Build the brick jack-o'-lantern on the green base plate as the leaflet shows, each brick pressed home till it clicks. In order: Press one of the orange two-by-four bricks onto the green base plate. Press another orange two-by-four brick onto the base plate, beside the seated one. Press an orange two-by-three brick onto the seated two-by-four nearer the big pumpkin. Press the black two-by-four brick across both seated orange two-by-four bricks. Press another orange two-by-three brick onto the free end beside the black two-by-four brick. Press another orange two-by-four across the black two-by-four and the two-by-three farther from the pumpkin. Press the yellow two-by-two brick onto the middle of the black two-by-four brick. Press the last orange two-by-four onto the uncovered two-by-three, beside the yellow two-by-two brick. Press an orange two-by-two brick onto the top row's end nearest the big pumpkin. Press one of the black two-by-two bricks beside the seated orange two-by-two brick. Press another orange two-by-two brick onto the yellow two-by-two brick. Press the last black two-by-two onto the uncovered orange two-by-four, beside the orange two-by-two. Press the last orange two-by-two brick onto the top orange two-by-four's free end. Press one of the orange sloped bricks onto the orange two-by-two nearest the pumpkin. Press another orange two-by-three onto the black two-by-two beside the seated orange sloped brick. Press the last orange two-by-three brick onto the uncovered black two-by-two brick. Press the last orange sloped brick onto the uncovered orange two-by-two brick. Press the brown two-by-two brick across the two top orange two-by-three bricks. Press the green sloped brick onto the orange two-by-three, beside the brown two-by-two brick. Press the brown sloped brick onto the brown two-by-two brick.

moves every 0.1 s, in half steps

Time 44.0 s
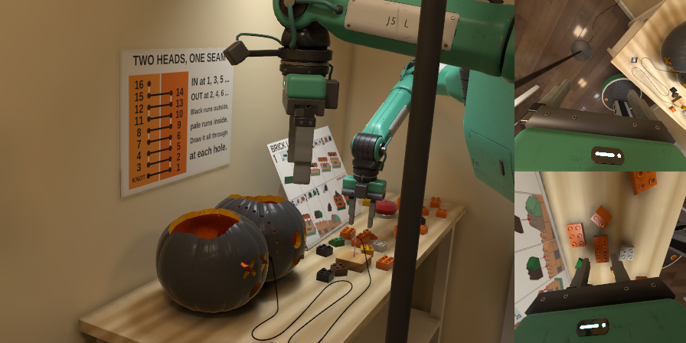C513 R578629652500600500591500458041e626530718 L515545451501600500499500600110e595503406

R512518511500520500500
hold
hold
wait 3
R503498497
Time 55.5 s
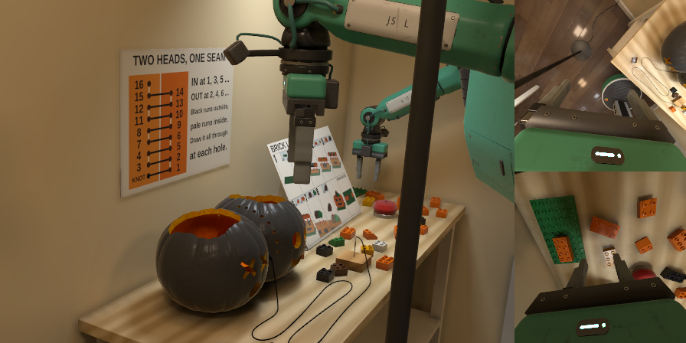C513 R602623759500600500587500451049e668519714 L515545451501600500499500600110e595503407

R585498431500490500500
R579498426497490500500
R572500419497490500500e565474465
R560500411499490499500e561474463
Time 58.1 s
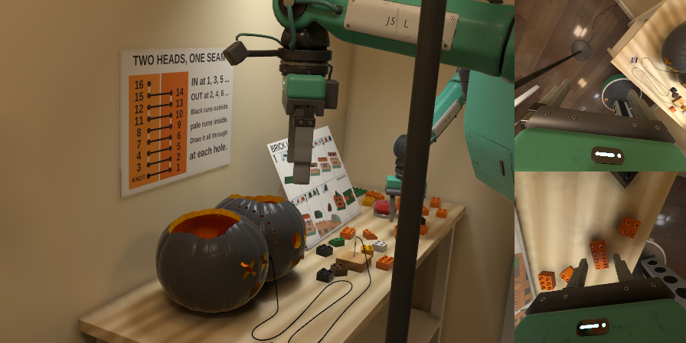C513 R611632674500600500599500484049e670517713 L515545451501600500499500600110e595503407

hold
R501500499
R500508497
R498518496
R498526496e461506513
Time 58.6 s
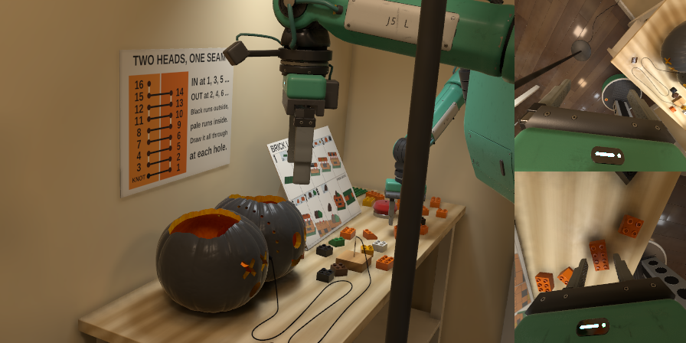C513 R610635673500600500599500484049e667518714 L515545451501600500499500600110e595503407

R499530499e455506513
R501524499e465508509
R503514500e478500507
hold
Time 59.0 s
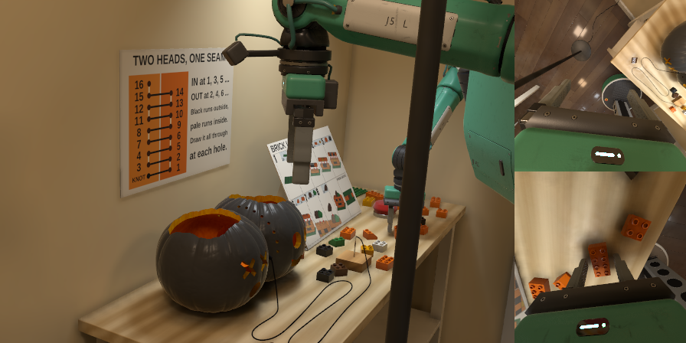C513 R610640673500600500599500484049e660519716 L515545451501600500499500600110e595503407

hold
hold
R501500499500500500460
R501500499500500500460
R501498499500500500460
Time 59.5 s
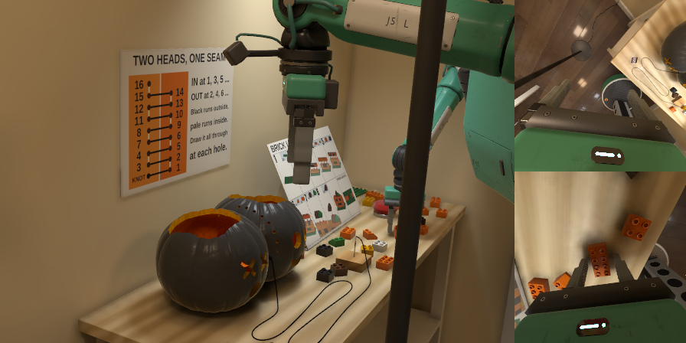C513 R610640673500600500599500484049e659519717 L515545451501600500499500600110e595503407

hold
hold
R501500501
R501500501500500500463
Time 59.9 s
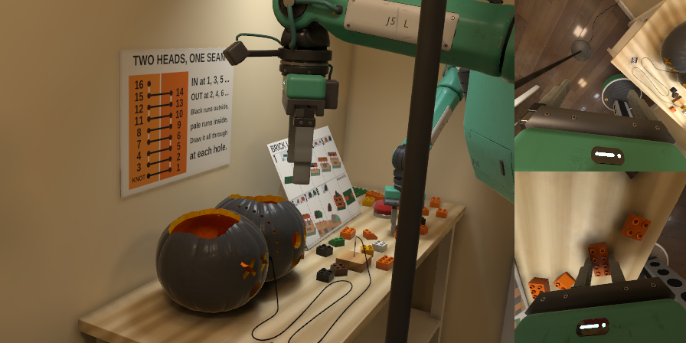C513 R610639673500600500599500484030e660519717 L515545451501600500499500600110e595503407

hold
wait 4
R503492500
R501482501
R500466503
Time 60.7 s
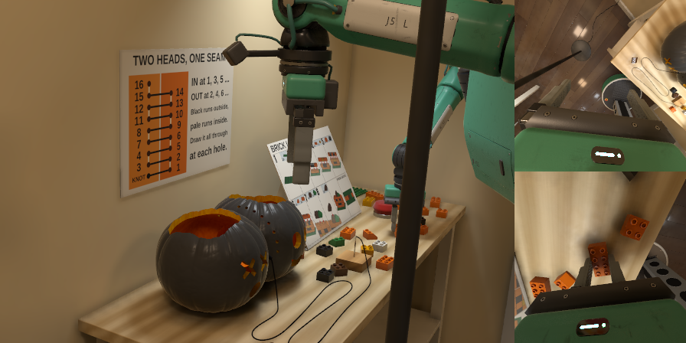C513 R610638673500600500599500484030e661518716 L515545451501600500499500600110e595503407

R499454510500502500500
R496444537500504500500
R492442568500508500500e563466473
R488456590500510500500e551474477
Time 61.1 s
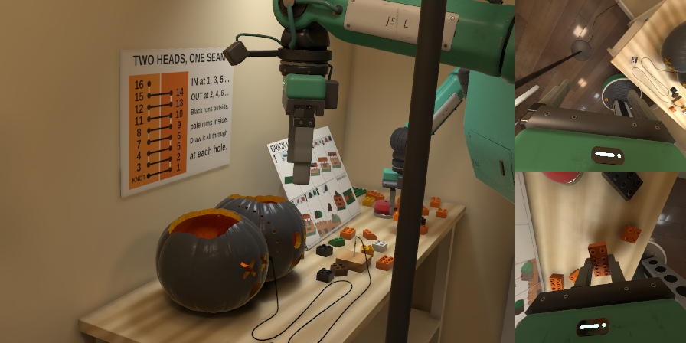C513 R609626682500600500598500481030e673511712 L515545451501600500499500600110e595503407

R486474601500510500500e529484486
R485488605500510500500e511494494
R483496607500510500500e503504500
R485498608501510501500
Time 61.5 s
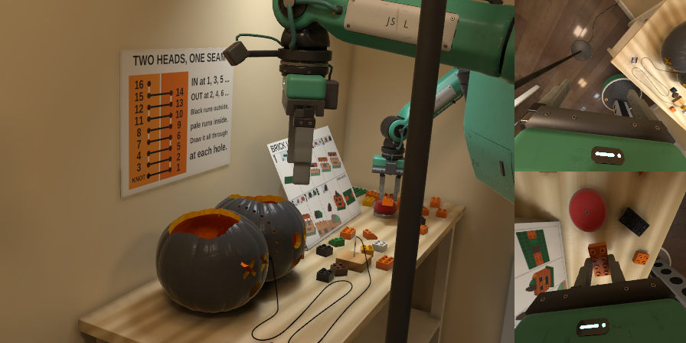C513 R605623704500600499596499474030e677509710 L515545451501600500499500600110e595503407

R485498608501512501500
R486498607501512501500e483514509
R485498605500510500500e482520511
R486498604500510500500e475518512
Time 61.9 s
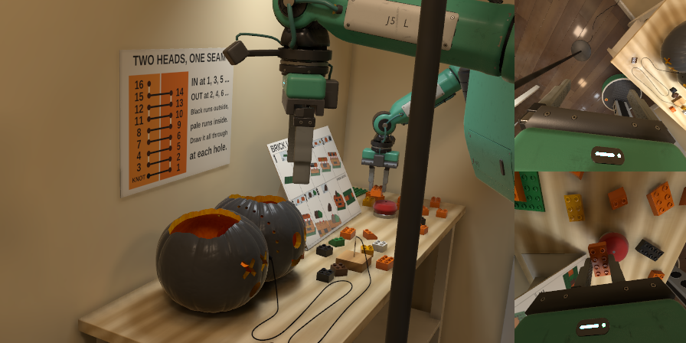C513 R601623728500600499594500465030e674512711 L515545451501600500499500600110e595503407

R485498605501510501500e468518514
R485498605503510500500e464524516
R486498607501510499500
R486498607500510500500
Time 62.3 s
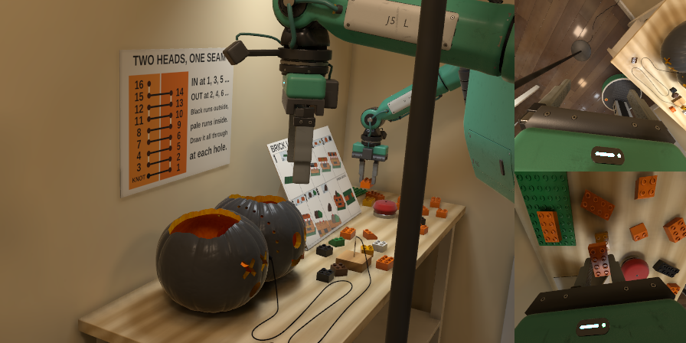C513 R598623752500600498591499458030e666517715 L515545451501600500499500600110e595503407

R486500604501512501500
R486502604503512500500
R486506601503510500500
R487514594501510501500
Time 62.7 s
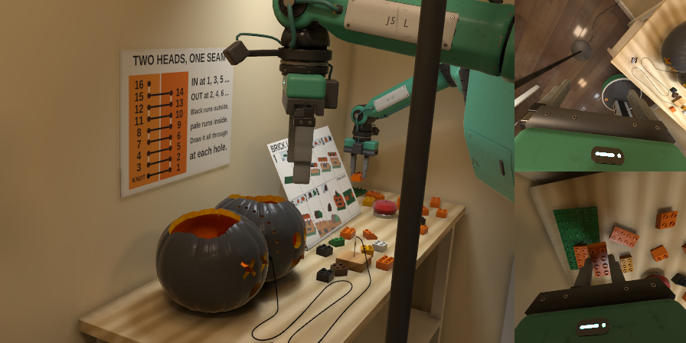C513 R594624775499600498587500451030e651522718 L515545451501600500499500600110e595503406

R491520581500510500500
R492526556501510499500
R496528531503510500500
R502518513
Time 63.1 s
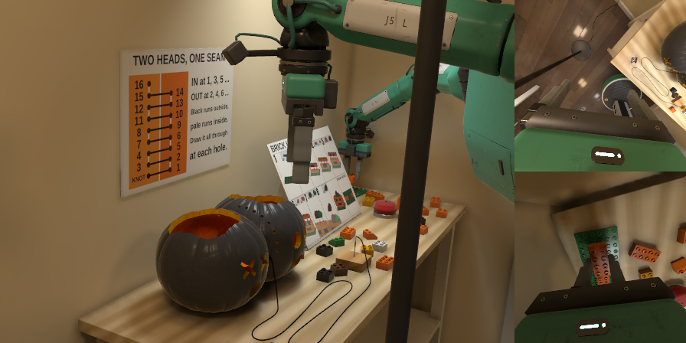C513 R592630788499600498583500444030e633529719 L515545451501600500499500600110e595503406

hold
hold
hold
hold
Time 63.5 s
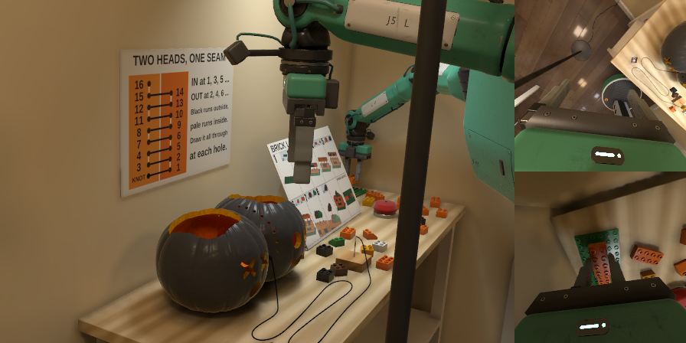C513 R592630789499600499583500444030e632529719 L515545451501600500499500600110e595503406

hold
R501498499
hold
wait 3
R503496497
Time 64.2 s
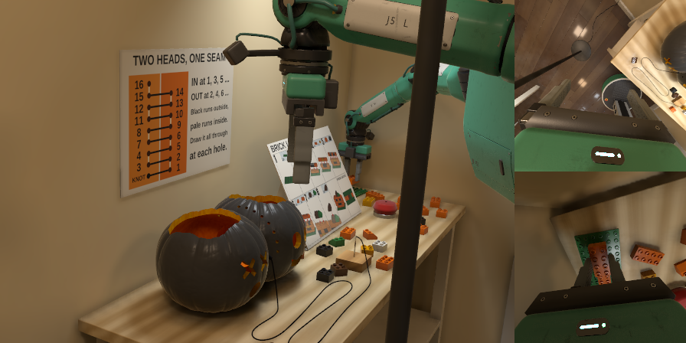C513 R592631789499600499583500444030e632530719 L515545451501600500499500600110e595503406

R503494497
hold
hold
hold
R500510497501502499500
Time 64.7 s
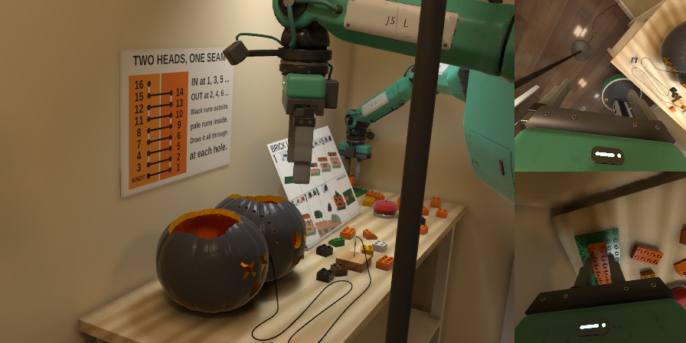C513 R592630789499600499583500444030e633529719 L515545451501600500499500600110e595503406

R499520499
R497522497
R498520496
R501512496
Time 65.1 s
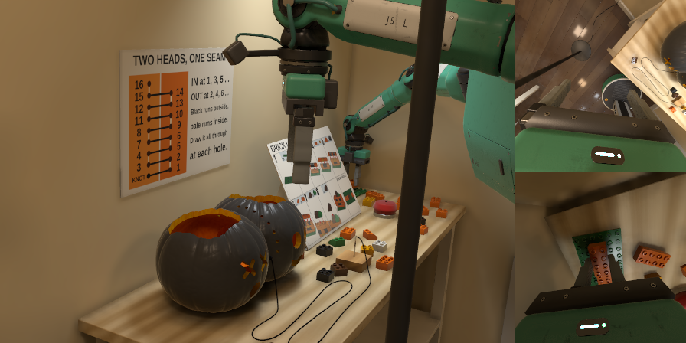C513 R591635788500600499582500443030e628532719 L515545451501600500499500600110e595503406

R501506496
R500504497
R500506497
R501510499
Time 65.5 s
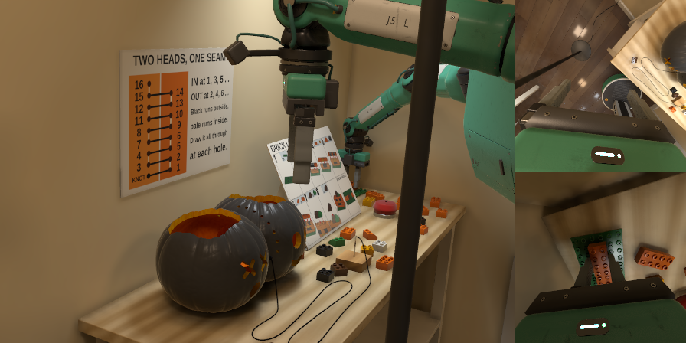C513 R591637788499600499582500443030e627533718 L515545451501600500499500600110e595503406

R503518497
R503528497
R503536497
R501532499
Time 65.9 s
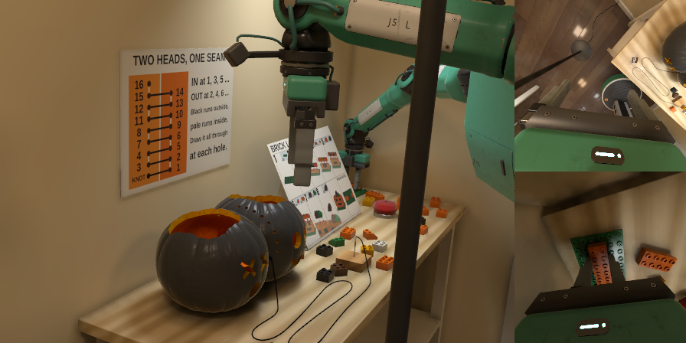C513 R591638788499600500582501443031e625535718 L515546450501600501499499600110e595503406

R500528497
R501518499
R503506497
R503504497
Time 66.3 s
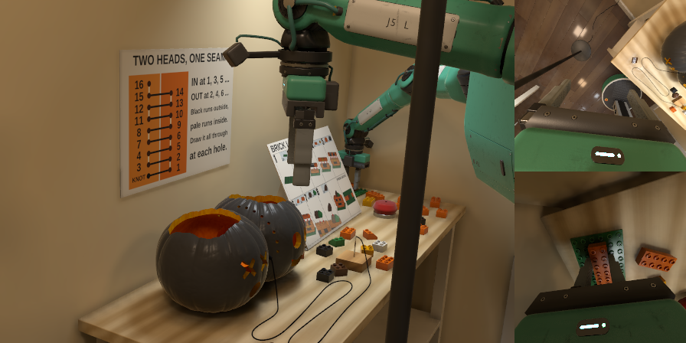C513 R591638788499600500582501443030e626534718 L515546450501600500499500600110e595503407

hold
hold
hold
R501498499500500500500
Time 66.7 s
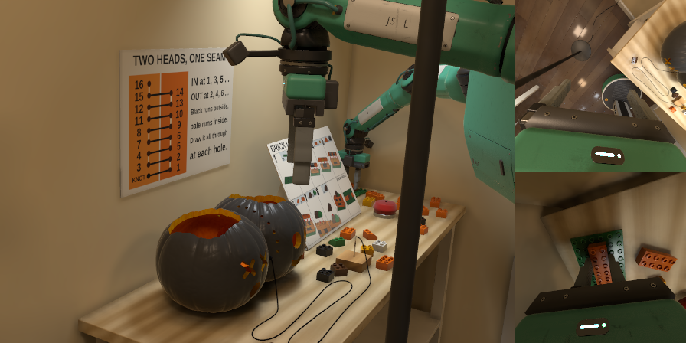C513 R591638788499600500582501443030e627534718 L515545451501600500499500600110e595503407

hold
hold
hold
R501500499500500500519
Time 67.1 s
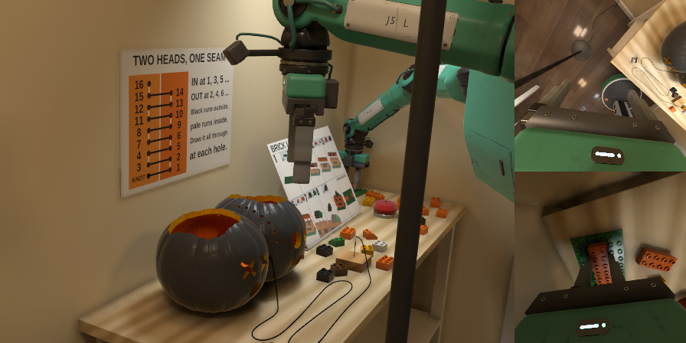C513 R591638788499600500582501443030e627533718 L515545451501600500499500600110e595503406

hold
hold
R503496500
hold
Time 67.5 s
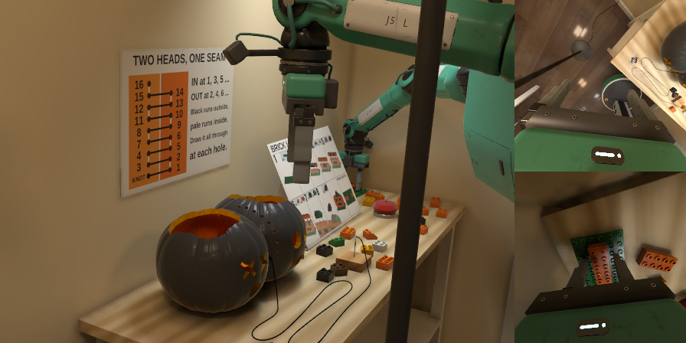C513 R591638789499600500582501443049e627534718 L515545451501600500499500600110e595503406

R503494497
R501490496
R501474496
R501456496
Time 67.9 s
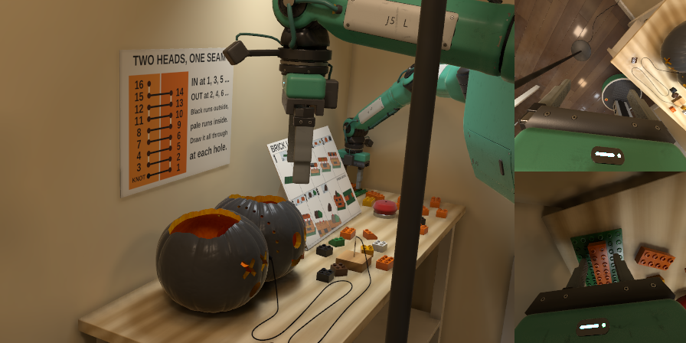C513 R591636788499600500582501443049e629532719 L515545451501600500499500600110e595503406

R502430489500494500500
R502408477500488500500
R505404456501486501500
R504416433502486504500
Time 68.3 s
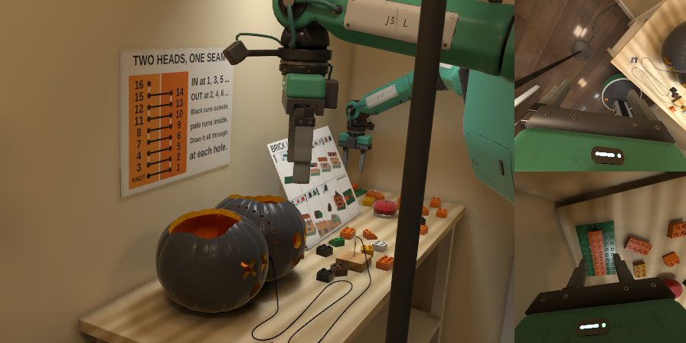C513 R591619783499600501586501449049e647524719 L515545451501600500499500600110e595503406

R505438412502486504500
R504460398500484503500e581478482
R505480391499484501500
R505492388500484503500
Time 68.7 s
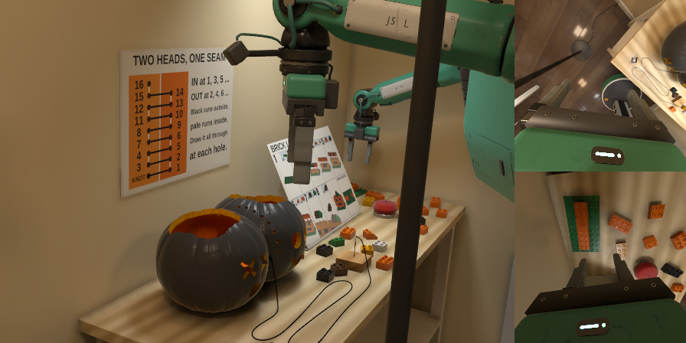C513 R592609762496600502591504459049e666517715 L515545451501600500499500600110e595503407

R507498386500484503500
R506500384499484501500e539486484
R506500384497484503500
R505500385499486504500
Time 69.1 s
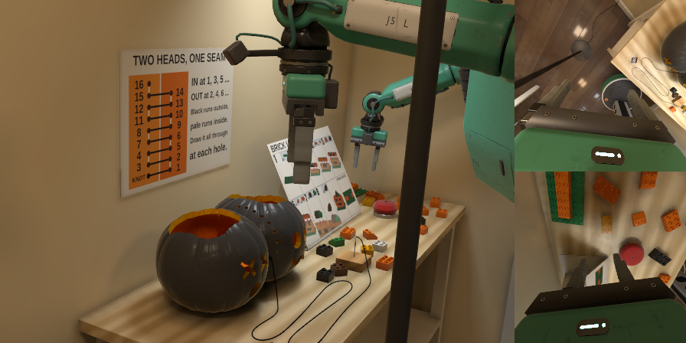C513 R593609738494600502595506470049e676513711 L515545451501600500499500600110e595503407

R505502385500486503500e525486488
R505502385499484501500e519492491
R498500387497484503500e507494495
R491500389497484503500e496498502
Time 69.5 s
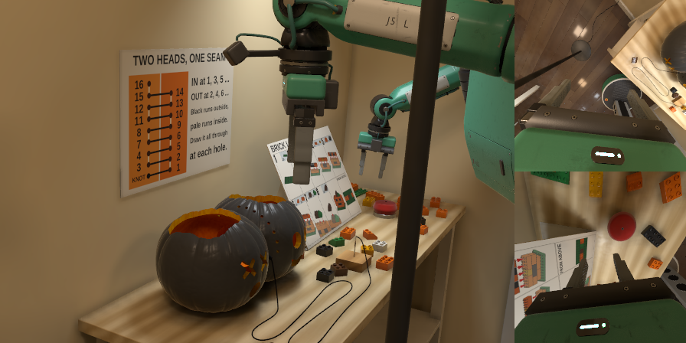C513 R593609713491600502598509482049e680510709 L515545451501600500499500600110e595503407

R481500390499484501500e479504511
R470500394500484503500e461512519
R456500397499486504500e444522525
R446500402499486504500e429528530
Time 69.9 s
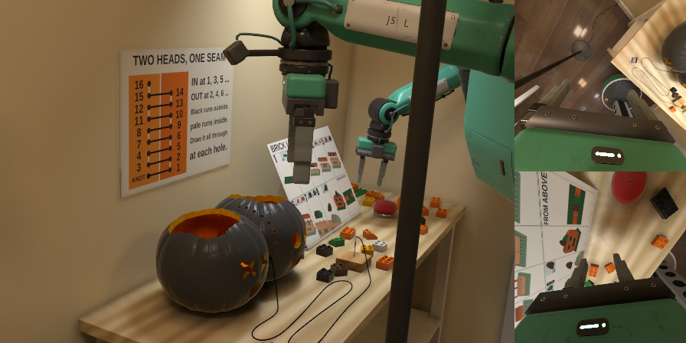C513 R587609690489599501599511493049e672513712 L515545451501600500499500600110e595503407

R438500408500484503500e415532533
R433498414499484501500e399536530
R427498417497484503500e392544523
R424500417499484504500
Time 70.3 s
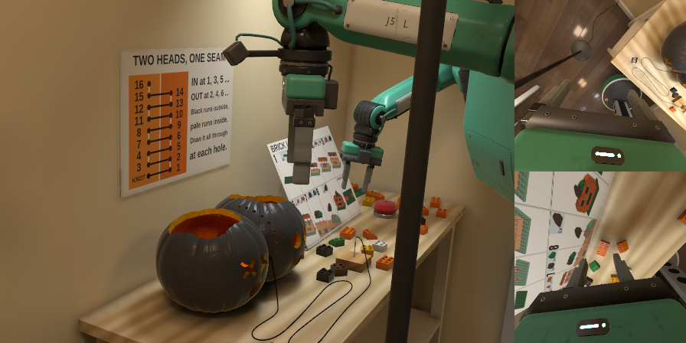C513 R572609670487599499599513505049e651521718 L515545451501600500499500600110e595503407

R424498420499486504500
R424498420499486504500
R424498420500484503500
R423498418500484503500
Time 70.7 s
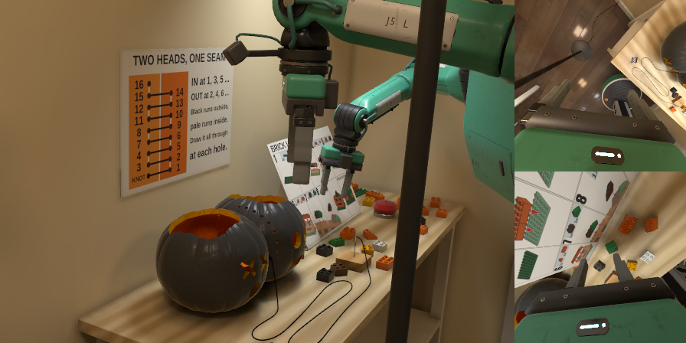C513 R555609653485599497597515517049e625530718 L515545451501600500499500600110e595503407

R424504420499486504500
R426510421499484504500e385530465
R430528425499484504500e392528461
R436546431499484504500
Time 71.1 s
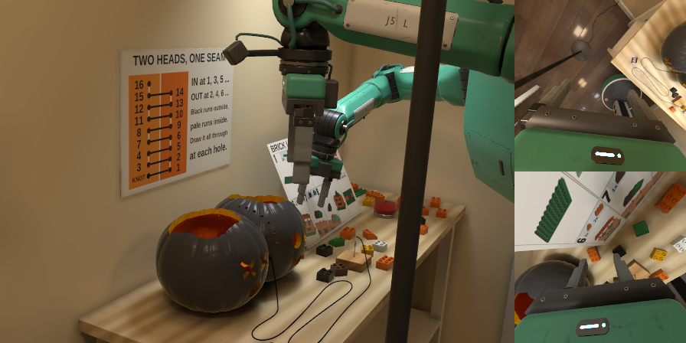C513 R538612635484599495595517528049e600537711 L515545451501600500499500600110e595503406

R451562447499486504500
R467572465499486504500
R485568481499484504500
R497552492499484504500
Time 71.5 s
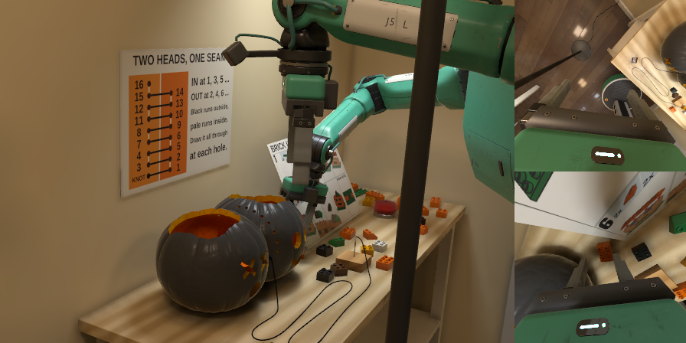C513 R529627626482598493590519538049e588545704 L515545451501600500499500600110e595503406

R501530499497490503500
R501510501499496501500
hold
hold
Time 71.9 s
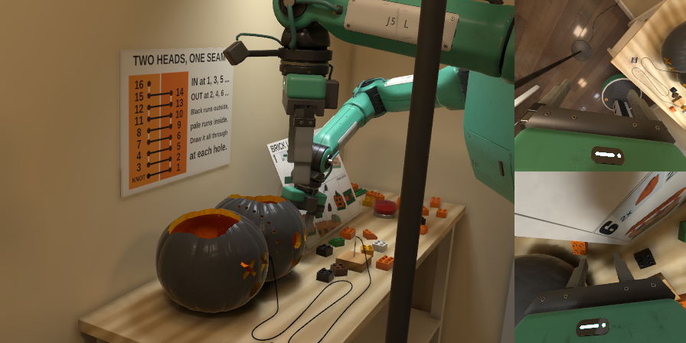C513 R529631626481598491588521543049e588546704 L515545451501600500499500600110e595503406

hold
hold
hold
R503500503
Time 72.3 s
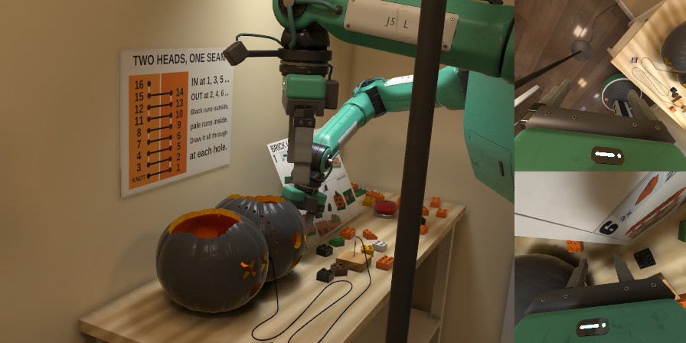C513 R529631626481598491588521542049e588546704 L515545451501600500499500600110e595503406

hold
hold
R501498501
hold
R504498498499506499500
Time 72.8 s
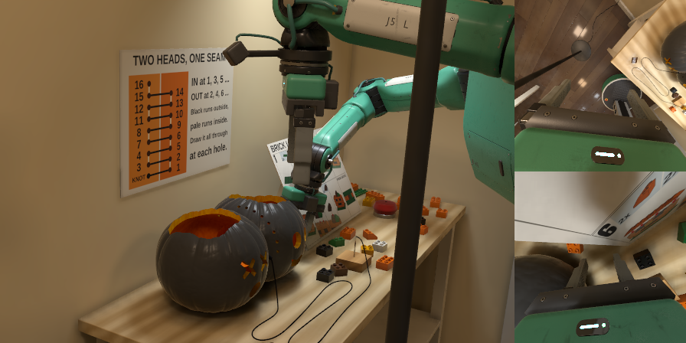C513 R529631626481598491588521542049e589546704 L515545451501600500499500600110e595503406

R513496495494518495500
R521494492490526491500
R524494492488530489500
R521496492487532491500
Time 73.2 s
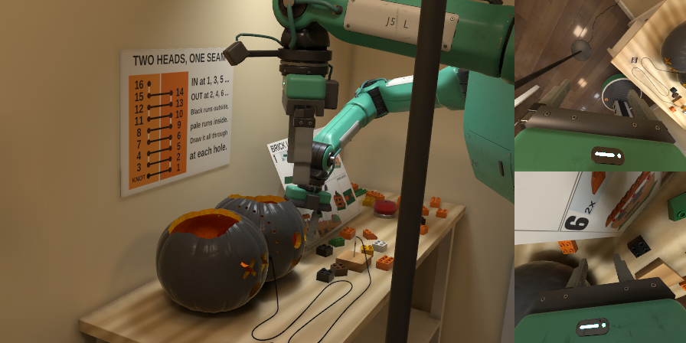C513 R533630625486598487596517522049e590547705 L515545451501600500499500600110e595503406

R517496491486532492500
R514496491486532492500e507498504
R509496490486530492500
R505496488486530495540
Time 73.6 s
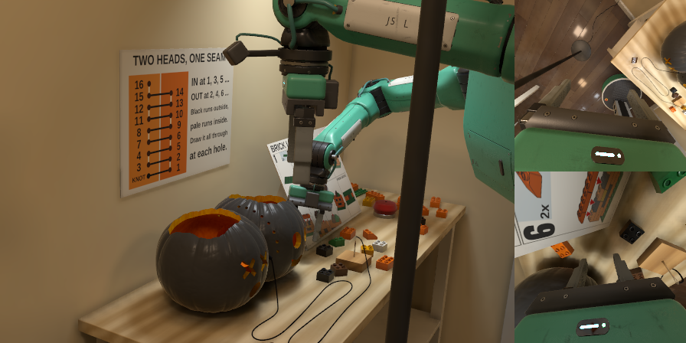C513 R535629622488597480599512497049e592547706 L515545451501600500499500600110e595503406

R501500490486530495540
R494498489484530496540
R490500488483532498531
R485502486484532499500
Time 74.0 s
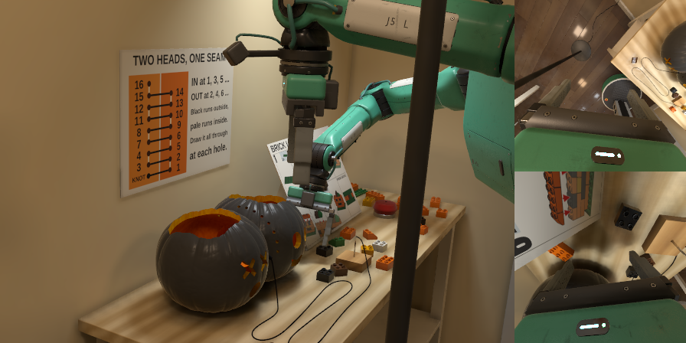C513 R533630620484594471596507472108e594548706 L515545451501600500499500600110e595503406

R480502487484530499500
R475502488483530501500
R473502488485532502500
R471504487485532502500
